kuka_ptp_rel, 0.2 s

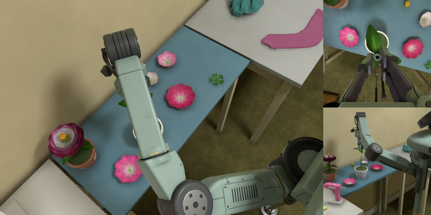R joints -65 113 65 86 67 114 -50, 687 148 265, 2 1 -100, 34 -94 0, 16. Torso joints 533. Base. Camera 330 353 942, 37 -31 -87, -73 -68 -8

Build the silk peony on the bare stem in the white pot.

PTP_REL {A1 -2.38, A2 0.82, A3 1.83, A4 3.04, A5 -2.32, A6 -2.97, A7 1.32}
GRIP(15.9)
